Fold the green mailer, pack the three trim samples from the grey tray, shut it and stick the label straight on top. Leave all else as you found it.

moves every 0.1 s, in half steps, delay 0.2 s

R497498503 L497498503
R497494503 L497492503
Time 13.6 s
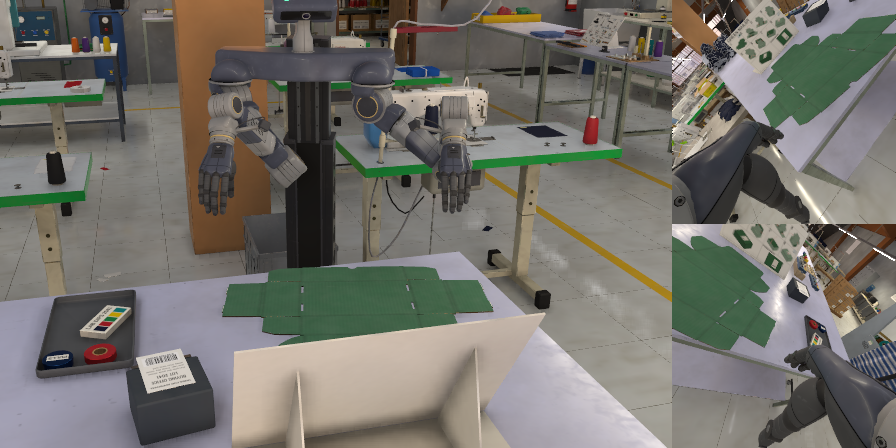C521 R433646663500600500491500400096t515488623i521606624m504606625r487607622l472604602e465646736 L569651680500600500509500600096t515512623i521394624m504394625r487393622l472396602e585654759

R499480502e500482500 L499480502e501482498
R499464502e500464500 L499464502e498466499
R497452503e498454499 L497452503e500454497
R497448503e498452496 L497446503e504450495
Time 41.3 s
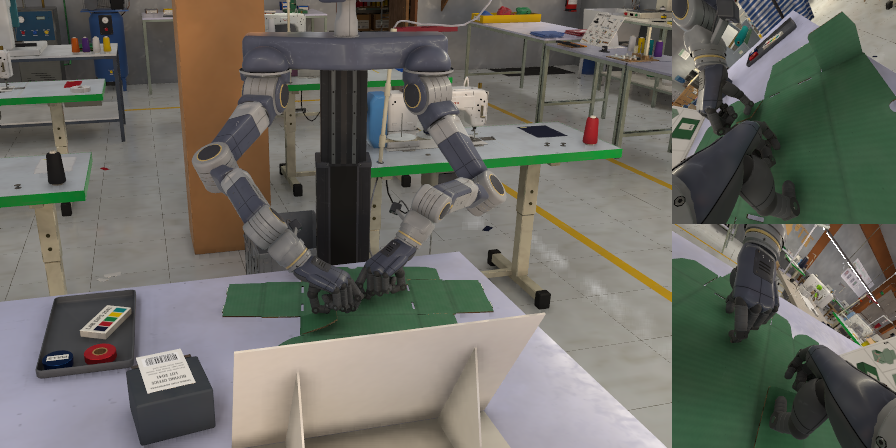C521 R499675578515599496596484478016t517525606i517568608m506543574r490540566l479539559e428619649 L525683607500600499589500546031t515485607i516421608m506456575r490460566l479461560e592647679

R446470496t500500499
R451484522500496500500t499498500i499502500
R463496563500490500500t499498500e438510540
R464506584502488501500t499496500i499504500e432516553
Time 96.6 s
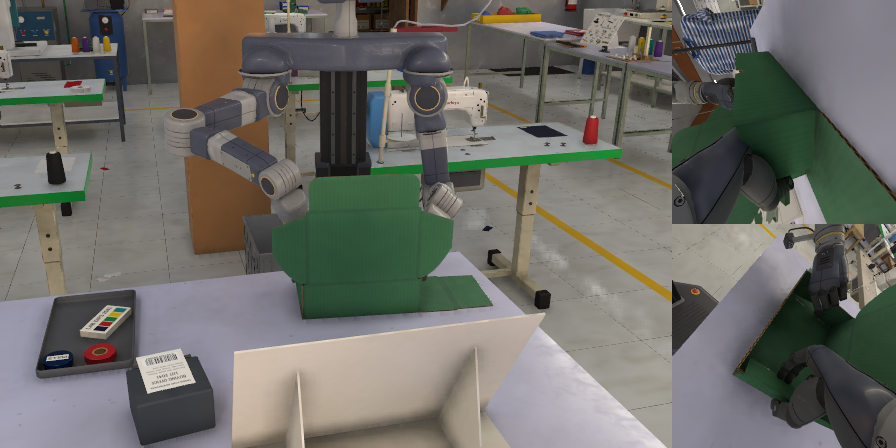C521 R483671605471595493595529508027t515527624i523568625m506569624r490541561l479540555e414600651 L541673604512552415599500514000t518460606i520447608m506455563r490457556l478458551e571666722

Rt501506499i500499500m500498500l500501498
Rt500503499i500501500m500499500r500501498
Rt500502500m500501500
R502504501499498504500t500501500i500502501r500500501l501499501
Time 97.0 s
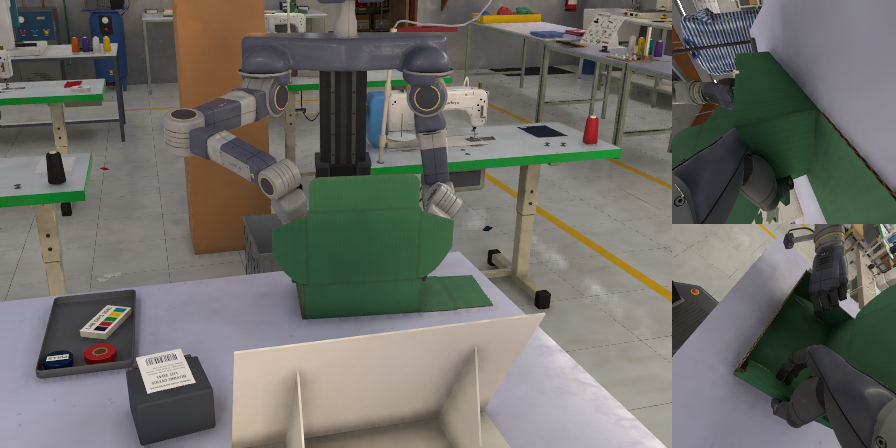C521 R483671605471596493595529508026t515527624i524567625m506568625r490542558l478541553e414600651 L541673604512552415599500514000t518460606i520447608m506455563r490457556l478458551e571666722

R498508499501494508500t500501500m500501501
R495510496501492511500t500501500i500501500l500500501
R492510494500492513500i500498499m500499500r500500499l499501499
R494508495500494510500t500500499i500498499
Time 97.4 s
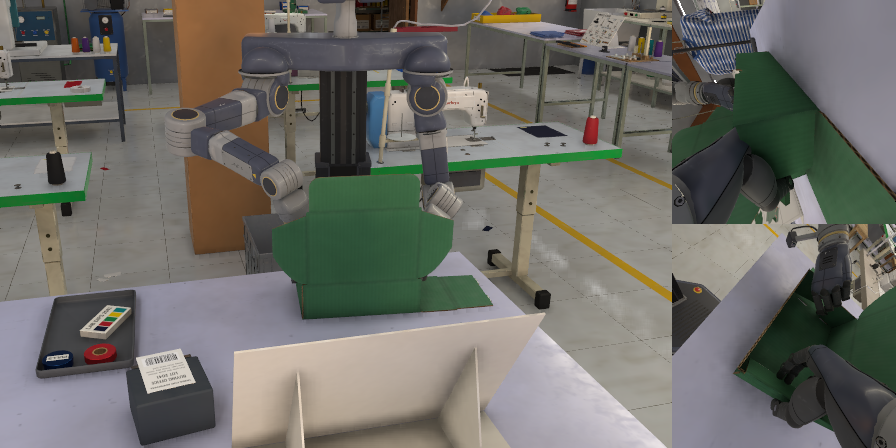C521 R483672605468594492594533511029t515526624i524570625m506570625r490542559l479541553e416600650 L541673604512552415599500515000t518460606i520447608m506455563r490457556l478458551e571666722

R493506496t500500499
hold
Rt500498501i500503501m500501500r500500502l501499502
Rt500501501r500499509l501497507
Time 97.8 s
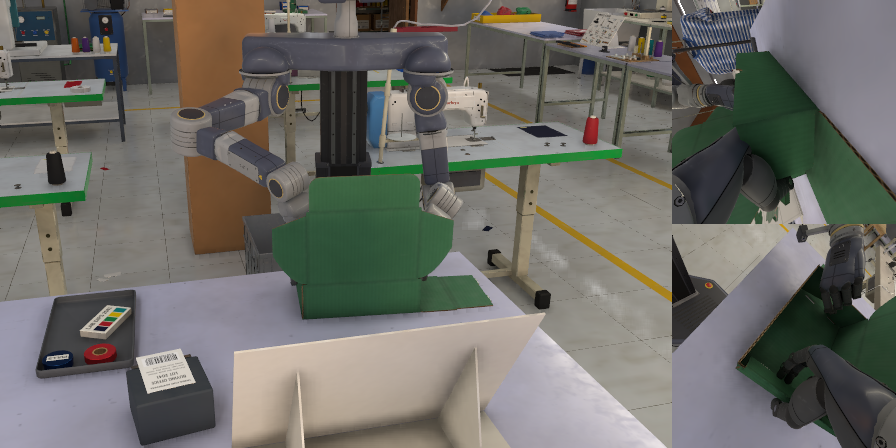C521 R482673604464593491592537514028t515526623i524569625m506570625r490542558l478542552e418599649 L541673604512552415599500515000t518460606i520447608m506455563r490457556l478458551e571666722

Rt500502501l501498507
Rt500504500m500501500
Rt500504500
Rt500499500
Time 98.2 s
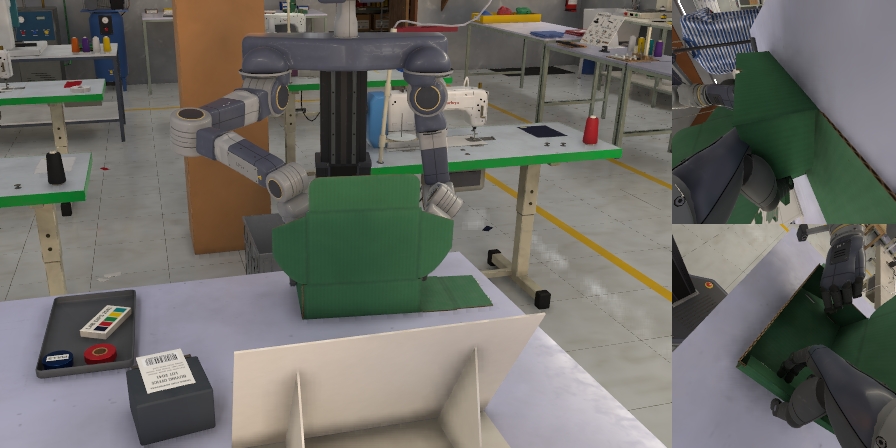C521 R482673604464593491592537514030t515527624i524572625m507572625r490540566l479539559e418599649 L541673604512552415599500515000t518460606i520447608m506455563r490457556l478458551e571666722

Rt501505498i499495499m500496499r500500499l500500499
Rr500500497l500500498
hold
Rt500504500l501500498
Rt500505499i500495499r500500498
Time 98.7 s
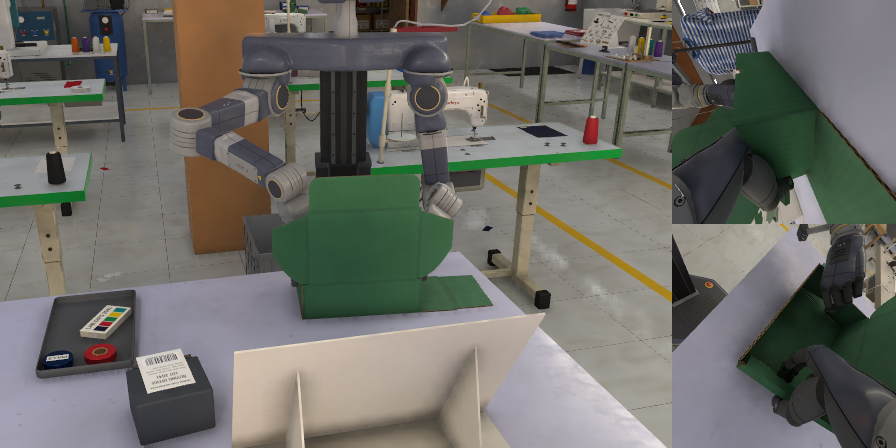C521 R482673604464593491592537514026t515531623i524572625m507572625r490541564l478539558e418600649 L541673604512552415599500514000t518460606i520447608m506455563r490457556l478458551e571666722

Rt500506499m499495499
Rt500507498i499494499l500501499
Rt500508498m500494499r499501498l500501499
Rt501508498i499493499l500501499
Rt501509498i499493499m500493498l500500499
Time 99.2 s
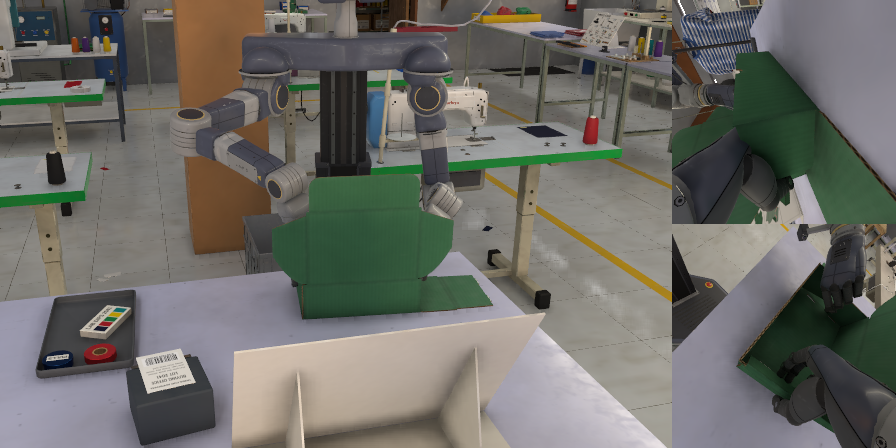C521 R482673604464593491592537514025t515532623i524571625m506572625r490541562l479540556e418600649 L541673604512552415599500514000t518460606i520447608m506455563r490457556l478458551e571666722

R500500500t501510497i499492498r500500499
Rt501511497i499491498m500492497r500500499l500500499
Rt501512496m500491497r500500499
Rt501513496i499491498r500501499
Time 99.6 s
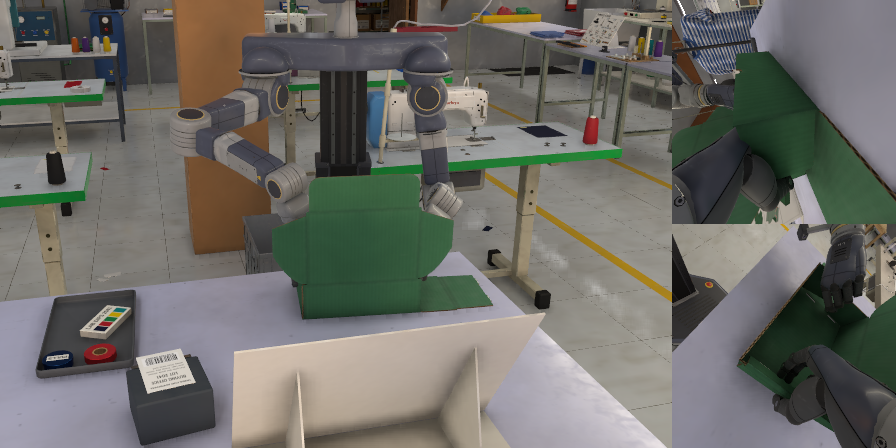C521 R481673604464593491592537514023t515533623i523570625m506571625r490541561l478540555e418600649 L541673604512552415599500514000t518460606i520447608m506455563r490457556l478458551e571666722

Rt501514495i499491498m499491497r500501499l501500499
hold
Rt501516495i499490498m499490497r500500499
hold
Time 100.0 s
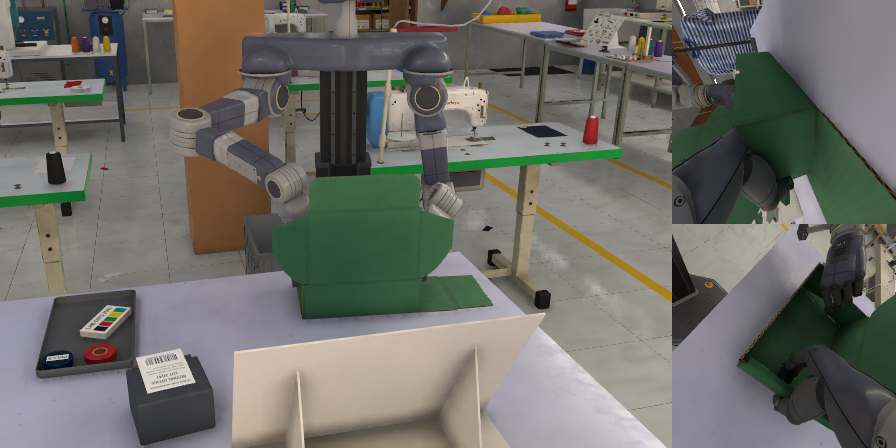C521 R481673604464593491592537514020t515534623i523569625m506569624r490542559l479540554e418600649 L541673604512552415599500514000t518460606i520447608m506455563r490457556l478458551e571666722

Rt502518494i499489497m500490497r500500498l500501499
Rt502520493i499488497m500489497
hold
Rt502522492i499487497m500488496r500501499l500500499
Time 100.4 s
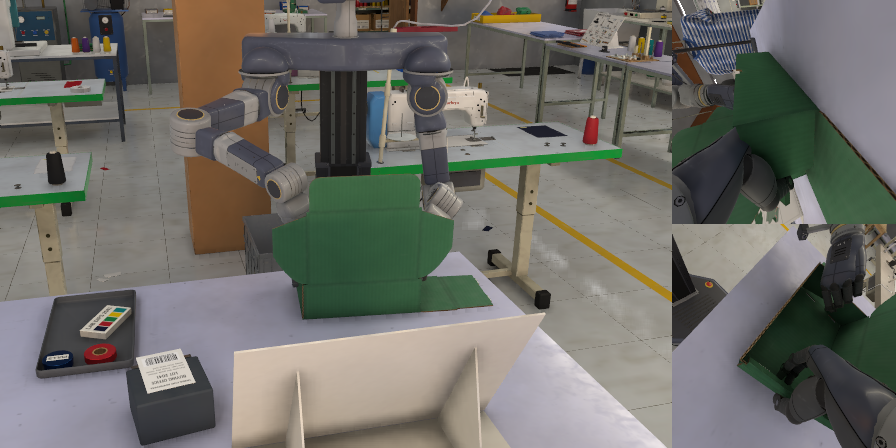C521 R481673604464593491592537514018t515535623i524568625m506568624r490542558l478541553e418600649 L541673604512552415599500514000t518460606i520447608m506455563r490457556l478458551e571666722

Rt502523491i498487496m500487495
Rt502524490i498486496m499486495r500501499
hold
hold
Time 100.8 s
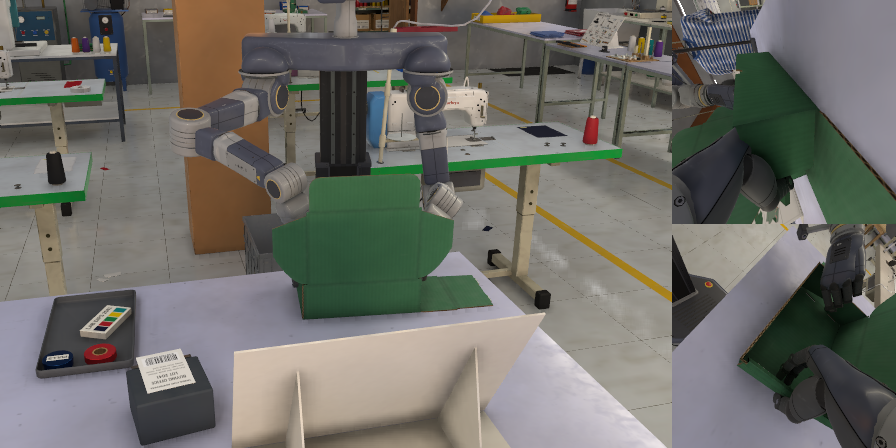C521 R481673604464593491592537514016t515535623i523566625m506567625r490543557l478541552e418600649 L541673604512552415599500514000t518460606i520447608m506455563r490457556l478458551e571666722

R500500500502500491500
R499498502504500480500
R499496502503500481500t503526489i499487496m500487495r500500499l500501499
R499496502502500486500
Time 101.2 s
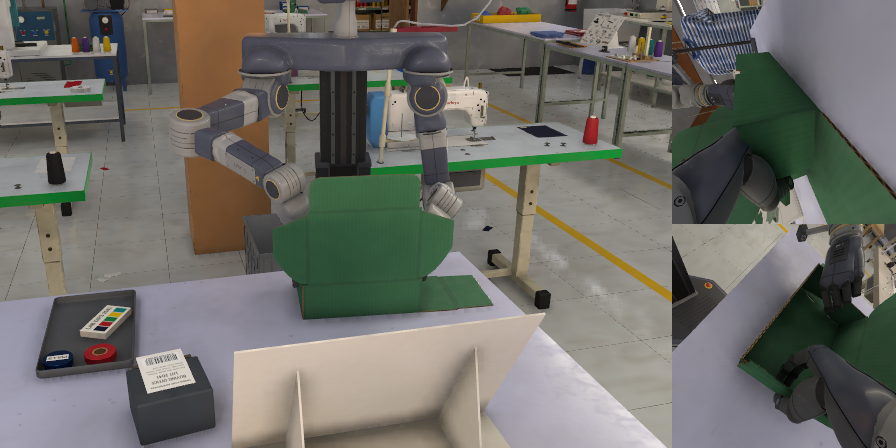C521 R481673604469595492594531514014t515536623i523565625m505565624r490543557l478541552e415602651 L541673604512552415599500514000t518460606i520447608m506455563r490457556l478458551e571666722

R498498499502500486500
R498498499502500486500
Rt502527488i498490497m500491496
hold
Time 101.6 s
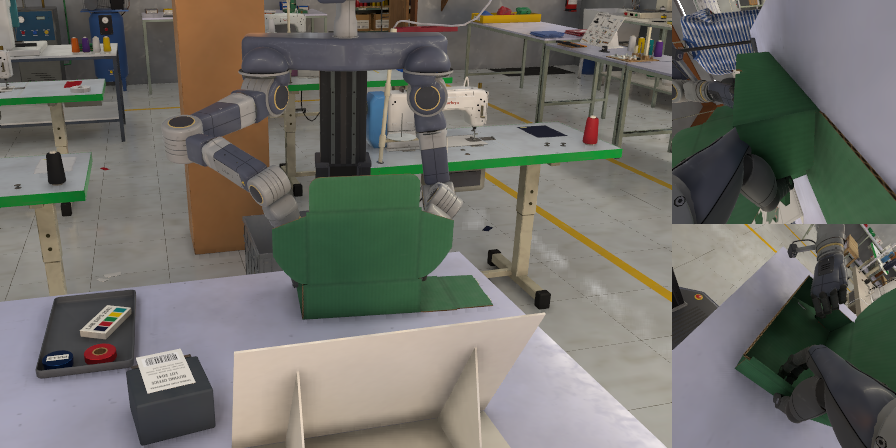C521 R481672604481598493597520515012t515535623i524562624m506562624r490544555l478542551e412606654 L541673604512552415599500514000t518460606i520447608m506455563r490457556l478458551e571666722

hold
R502502501500502510500t501514495i500495498m500496498e513484487
R504504501498502522500t500499500i501500500m499500500r500500501
R507508501496500523500t500498500i500501500m500501500
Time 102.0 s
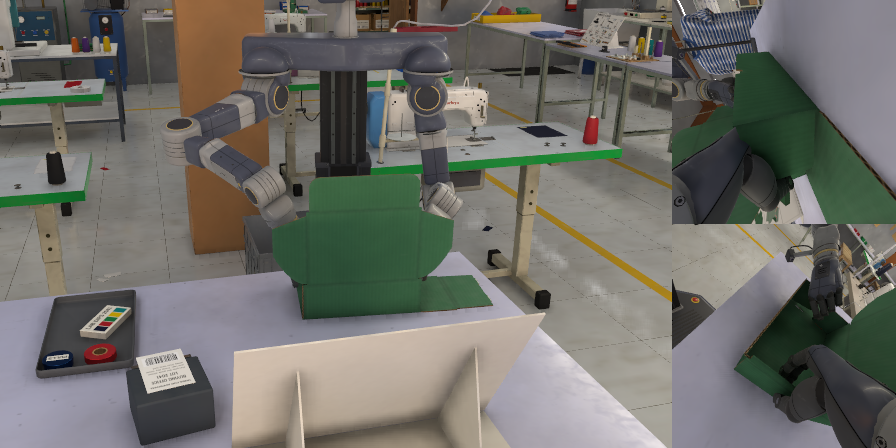C521 R481672604480598493597521515012t515535623i523562624m506562623r490544555l478542551e413605653 L541673604512552415599500514000t518460606i520447608m506455563r490457556l478458551e571665722

R504512501498500522500t500497500i500503500m500502500r500501500
R503514503498500522500m500502500
R503512503496500520500i500501500
R502508501497500513500
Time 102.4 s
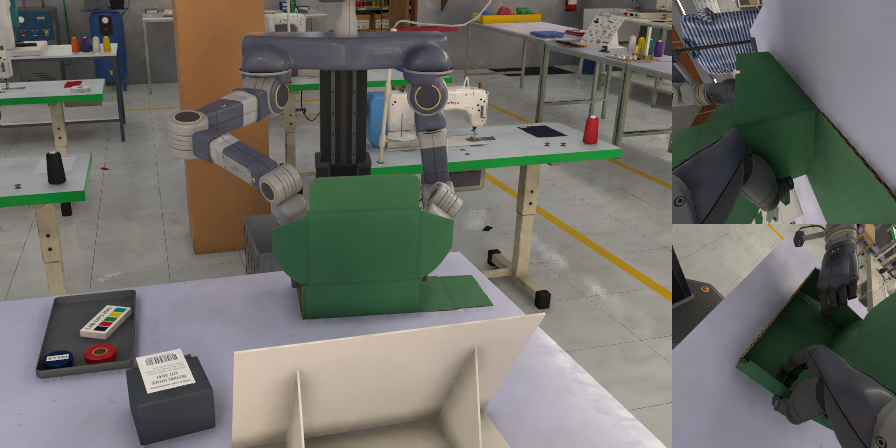C521 R482674604466594491593535514019t515531624i524565624m506565624r490544556l478542551e418600649 L541673604512552415599500515000t518460606i520447608m506455563r490457556l478458551e571665722

Rt500503499
Rt500501500i500502501m501503502r500496510l501497509
Rt501506499i499499500m500500501r500496509l501497508
Rt501515496i499494498m500494498r500498505l501499504
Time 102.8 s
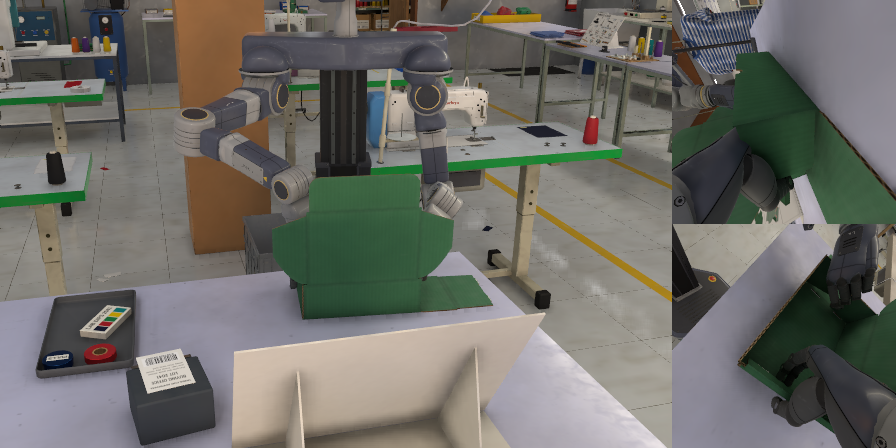C521 R481674604459591490590542513022t515529624i524566625m506566624r490544556l478542551e420599648 L541673604512552415599500515000t518460606i520447608m506455563r490457556l478458551e571665722

Rt503525491i498488496m499488495r500500497l500501498
Rt503526490i498486496m499486494r500500497l501500497
Rt502521492m500486494r500500497l501501498
Ri499488497r500500497l500501498
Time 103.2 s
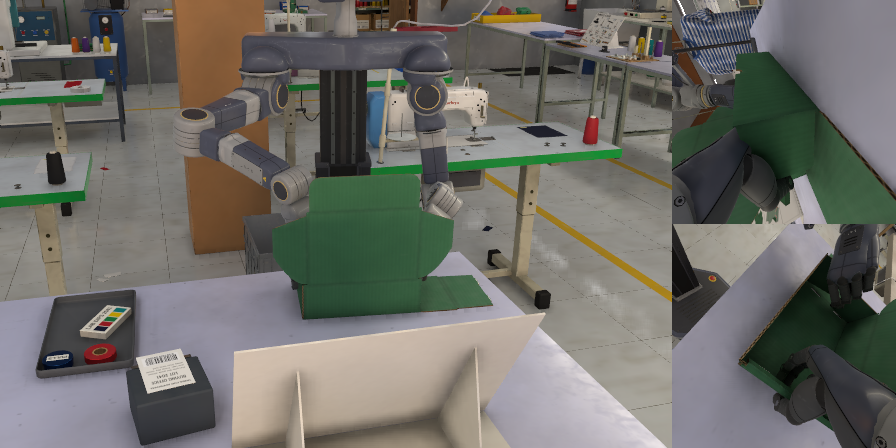C521 R481675604459591490590542513014t515536622i523565624m506565624r490540562l479540556e420600648 L541673604512552415599500514000t518460606i520447608m506455563r490457556l478458551e571665722

Rm500488495l500500498
Rt502520492r500501497l500500498
Rl500501498
hold
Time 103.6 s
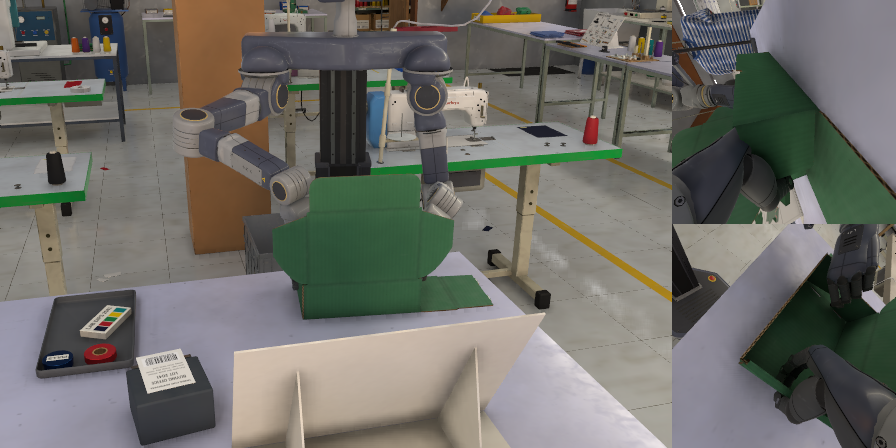C521 R481675604459591490590542513011t515537622i523563624m506563623r491541558l479540553e420600648 L541673604512552415599500514000t518460606i520447608m506455563r490457556l478458551e571665722

Rr499501499l500501498
R507500504502500501500e505494497
R506498502502500491500e491500505
R503496503504498480500r500501499
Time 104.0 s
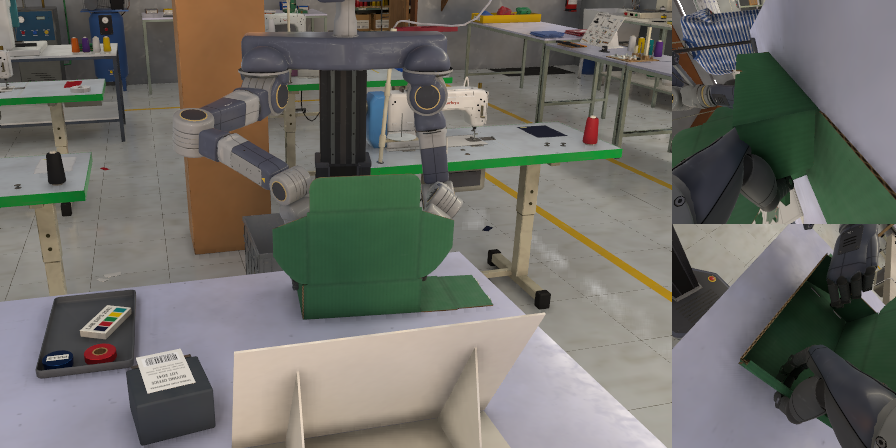C521 R481675604460591490590541513011t515537622i523562624m506563623r490542557l478542551e420599648 L541673604512552415599500514000t518460606i520447608m506455563r490457556l478458551e571665722

R502496501503498474500t502522491i499488496m499488495
R500494500503500474500t502524491
R498494499502500478500t502526490i499491497m500492497
R497498497501502483500t503528489i499493498m500494498
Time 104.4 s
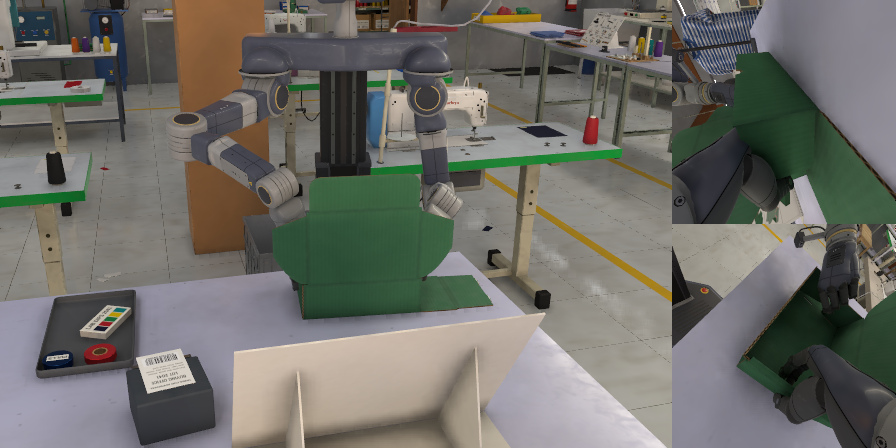C521 R482674604476597492596525515009t515534623i523558623m505558622r490544557l478542551e414604652 L541673604512552415599500514000t518460606i520447608m506455563r490457556l478458551e571666722

R497500497502502488500t503529488i499494498m500496499r500499499
R494504498502502491500t502530487i499495498
R494508498502504491500
R494510498502504491500
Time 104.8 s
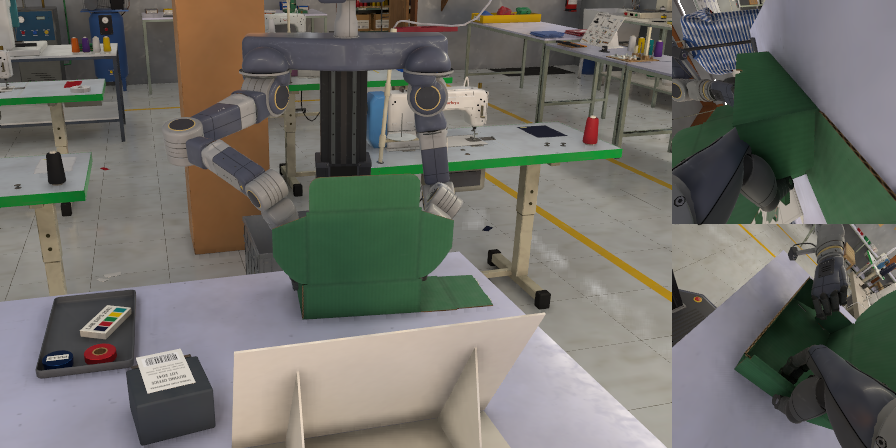C521 R482674604483598493597518517009t515533624i523557623m505556622r490545558l478542551e413607653 L542673604512552415599500515000t518460606i520447608m506455563r490457556l478458551e571666722

R494510498502504491500t502529487
hold
hold
R496504499501504506500t500516495i500498499m500499499r500499500
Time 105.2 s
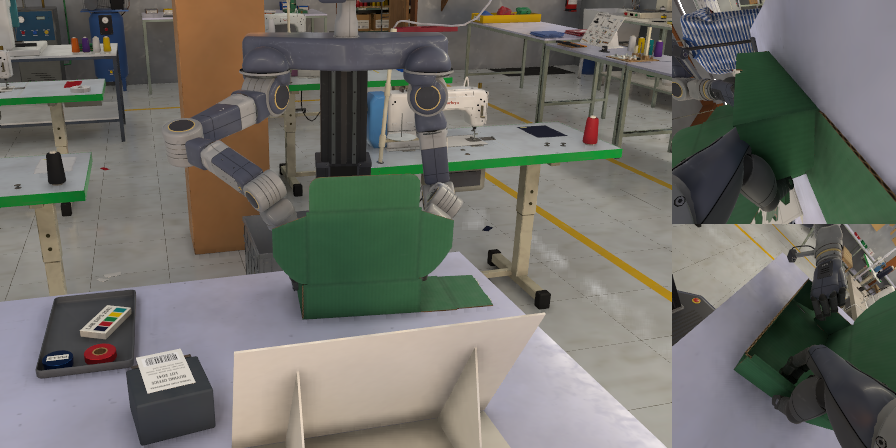C521 R482674604484598493597517517009t515532624i523557623m505556622r490545558l478542551e413607654 L542673604512552415599500515000t518460606i520447608m506455563r490457556l478458551e571666722

R497498500497506516500t500500501i500501500m500501500r500500501e510474488
R500500500496504520500t500498500i500501500m500501500
R503502500498502522500t500496500i500501500m500501500
R502504501498502514500
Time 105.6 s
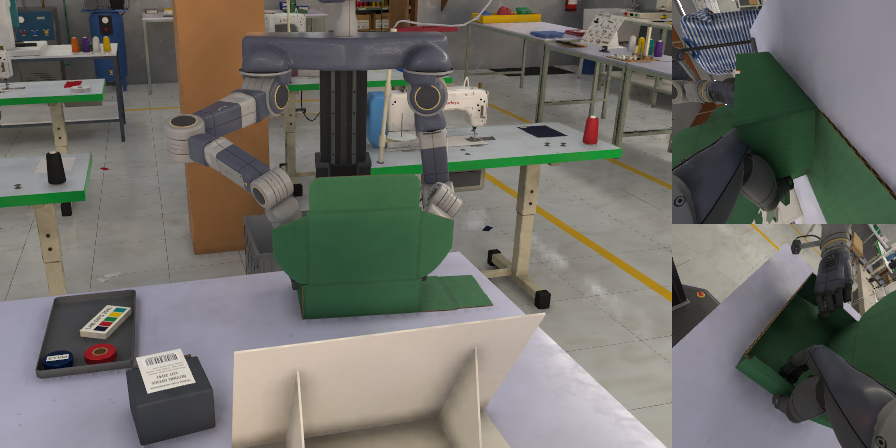C521 R482674604471595491594530515013t515532624i523559624m505559622r490545559l478542551e415603651 L541673604512552415599500514000t518460606i520447608m506455563r490457556l478458551e571665722

Rr500500499
Rm500499500
Rt500504501i500505502m501505503r500495508l501497509
hold
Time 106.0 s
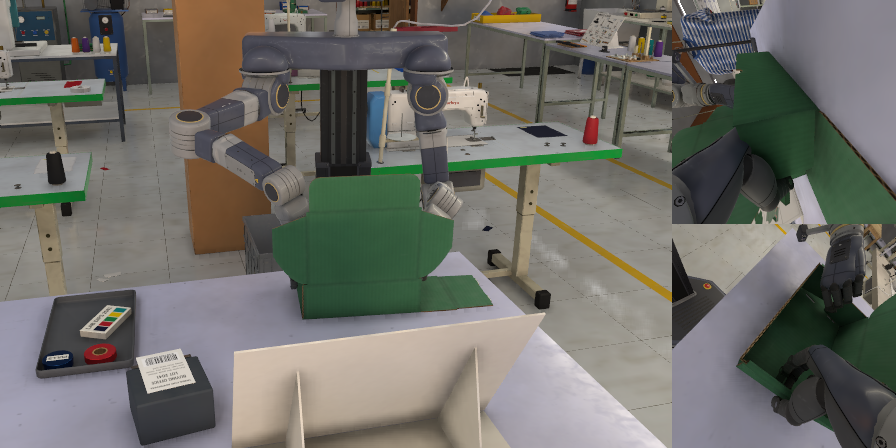C521 R482674604467594491593534514015t515530624i523560624m505560622r490545558l478542551e417601650 L541673604512552415599500514000t518460606i520447608m506455563r490457556l478458551e571665722

Rt500505500
Rt500506498i500497499m500497499r500499501
Rt501516494i499490497m500490496r500500497l500501498
Rt503525489i498484495m499485493
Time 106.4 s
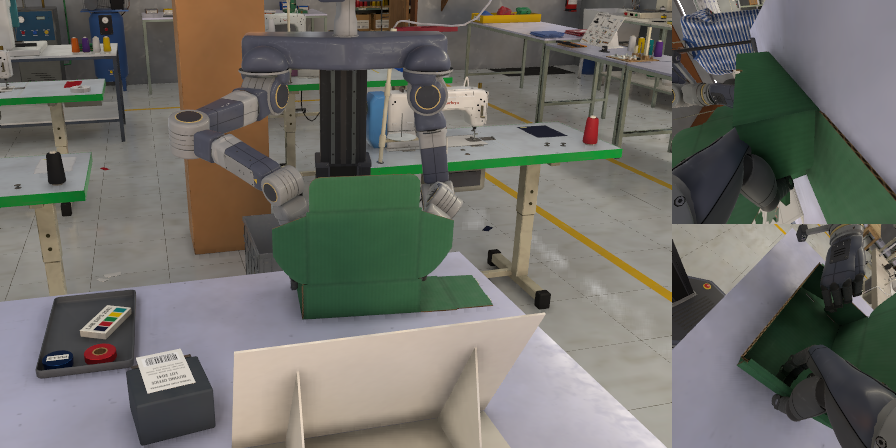C521 R481674604467594491593534514014t515534624i523564625m506563625r490540566l479539559e417601650 L541673604512552415599500514000t518460606i520447608m506455563r490457556l478458551e571665722

Rt503526489i498485495m499485493r500500497l501500497
Rt503525489r500500497l501501498
Rt503525489m500489495l501501498
Ri499490496r500500497l500500498
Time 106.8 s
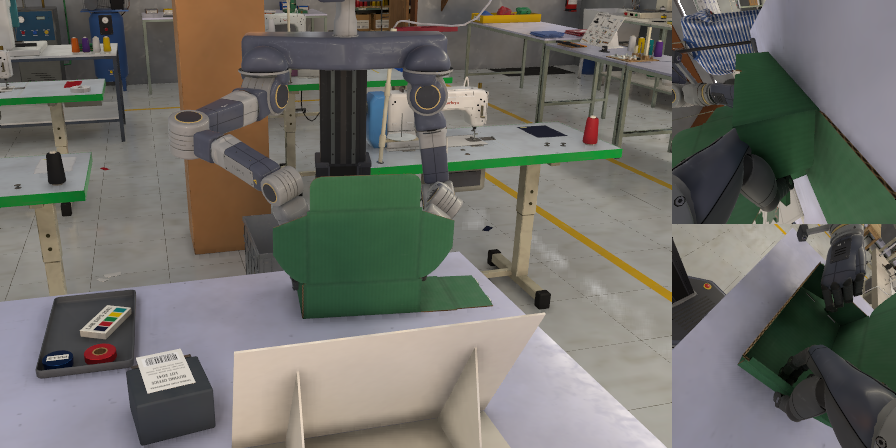C521 R481674604467594491593534514006t515537623i523558624m506558623r490541563l479540556e417601650 L541673604512552415599500514000t518460606i520447608m506455563r490457556l478458551e571665722

Rr500500497l500500498
Rl500500498
hold
Rr500501497l500501498
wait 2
R504498501502500494500r500501498l500501499
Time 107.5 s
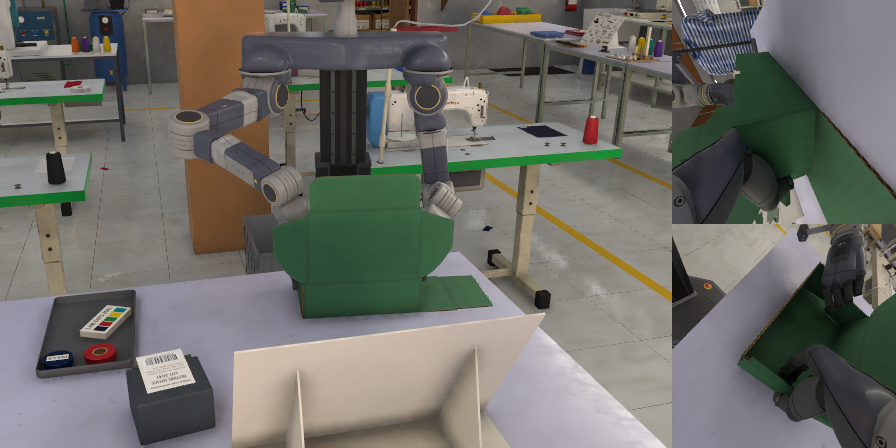C521 R481674604467594491593534514006t516537623i523558624m507558623r490542559l479541552e417601650 L541673604512552415599500514000t518460606i520447608m506455563r490457556l478458551e571665722

R502496501502500488500
R502494501502500486500
R500494500500502487500
R501496498500502490500t503527488i499493497m499492496
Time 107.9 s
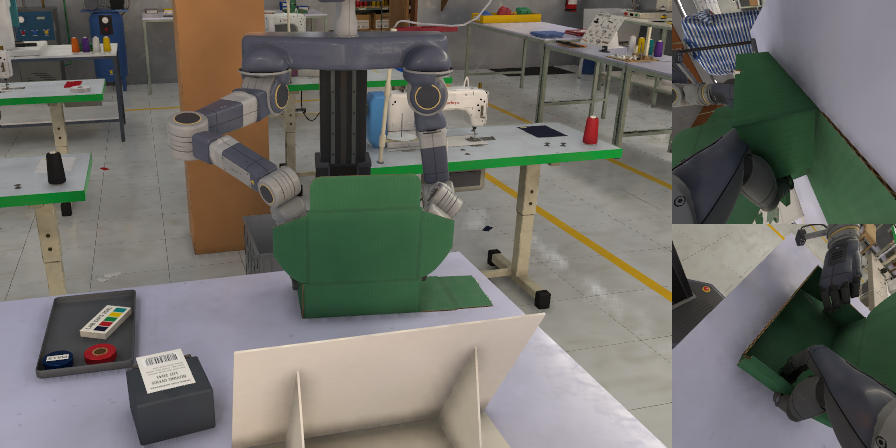C521 R481674604472596492594529515006t516536623i523557624m507557623r490544558l478542551e415603651 L541673604512552415599500514000t518460606i520447608m506455563r490457556l478458551e571665722

Rr500499499
Rt503528487
hold
hold
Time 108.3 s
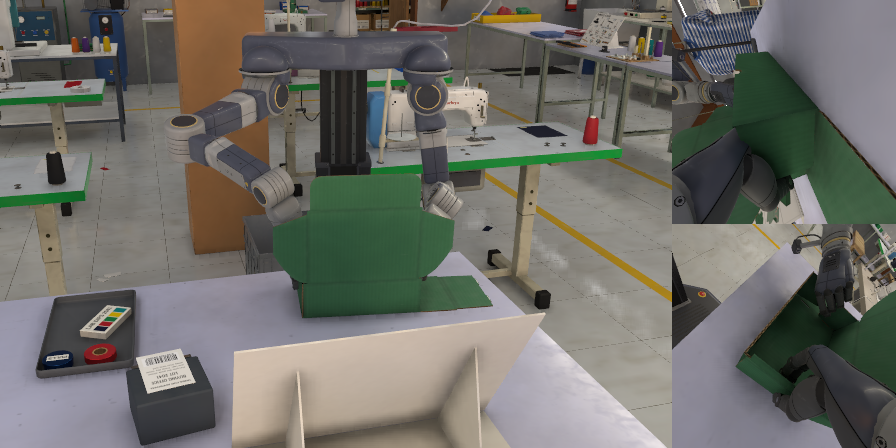C521 R481674604476597492595525516006t516535624i523556623m506556623r490546559l478542551e414604652 L541673604512552415599500514000t518460606i520447608m506455563r490457556l478458551e571665722

R500500500501502493500
R499502502503504490500
R499504502502504488500
R497506500502502488500t503529487i499494498e490510509
R497508500502502488500i499495498m499494497
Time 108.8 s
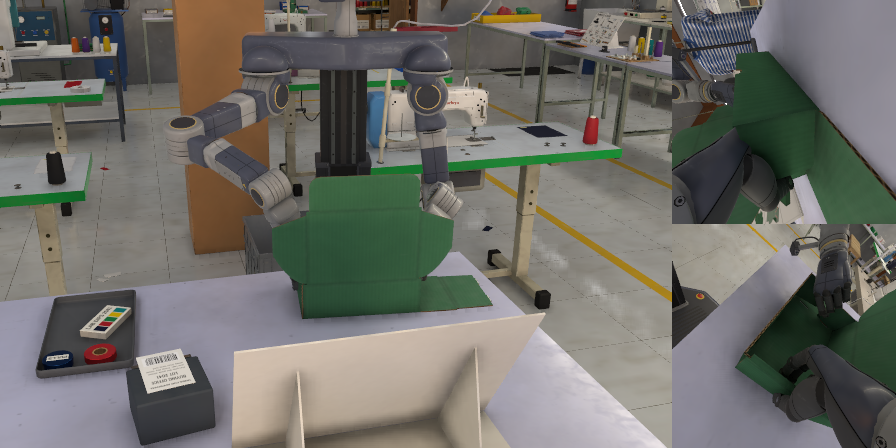C521 R481674604479598493596522515006t516535624i523556623m506555622r490546559l478542551e413606653 L541673604512552415599500514000t518460606i520447608m506455563r490457556l478458551e571665722

R497510500
R496510499502504491500m500496498
Ri499497499
Rr500499499
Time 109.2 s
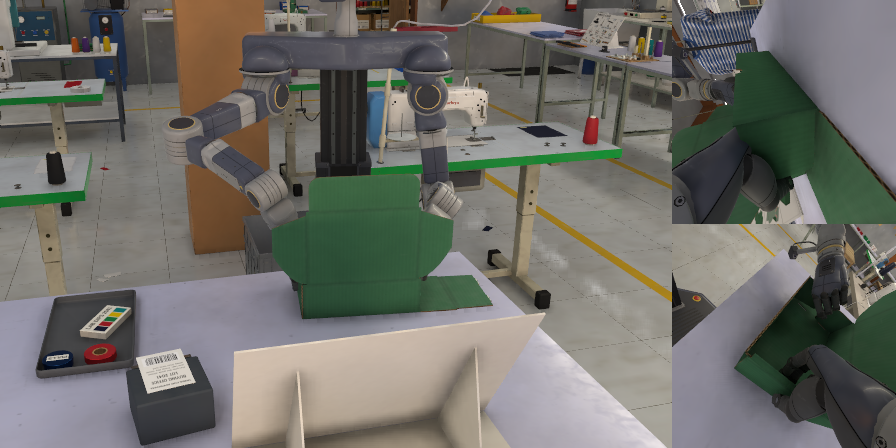C521 R482674604483598493597518516006t516534624i523555623m506554622r490546559l478542551e412606654 L541673604512552415599500515000t518460606i520447608m506455563r490457556l478458551e571665722

hold
Rt501523491m499497498
R496506502t500508498i500499500m500499500r500499500
R496498502t500499500i500501500m500501500r500499500
R493490502505504488500t500498500i500502500m500502500r500499500
R492482501505502481500i500502500r500500499
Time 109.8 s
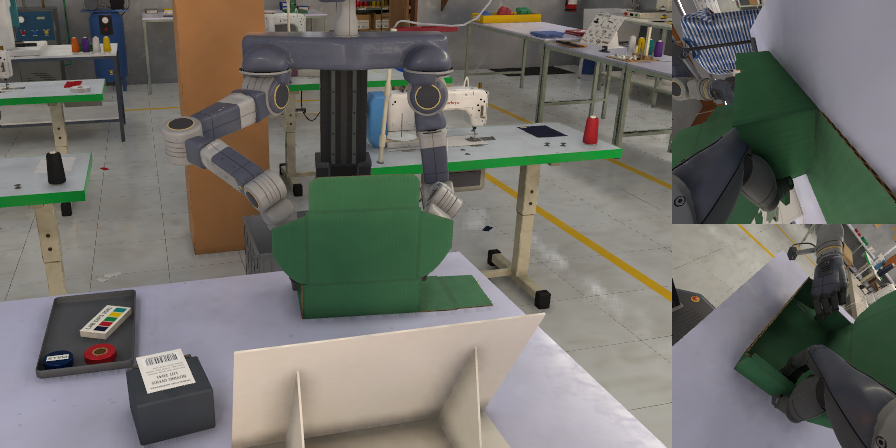C521 R482674604484599493597517515010t516531625i523556623m506556623r489546560l478542551e412606654 L541673604512552415599500514000t518460606i520447608m506455563r490457556l478458551e571665722

R490480500504502480500t500500499m500501499r500500499
R490482497501504483500
R487484497503502484500t500503499m500499499r500499499
R492488501504500485500t499506500i501505502m500505503r501494507l501497508
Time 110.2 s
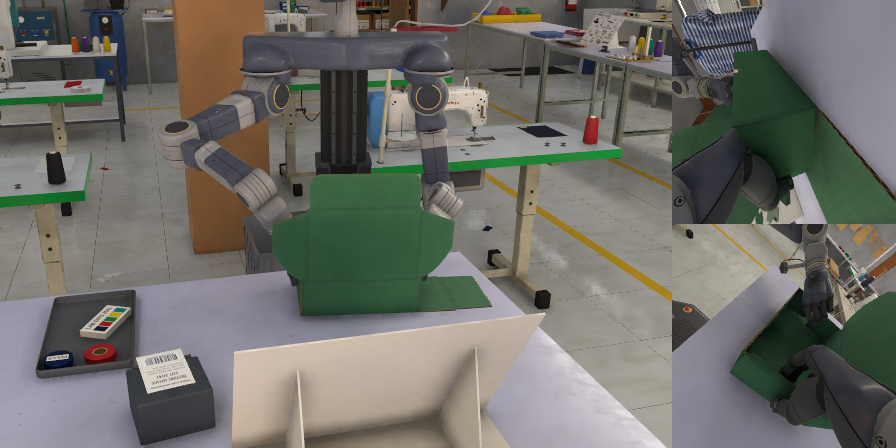C521 R482670604495600495599505515015t516529624i523559624m506558622r489546559l478542551e409609657 L541673604512552415599501514000t518460606i520447608m506455563r490457556l478458551e571665722

R496494502502500488500t499504501
R499502502t499504501r500496505
R500510503501500498500t500502499i500497499m500498499
R502518501t501509497i499493498m500494498r500500498l500500499
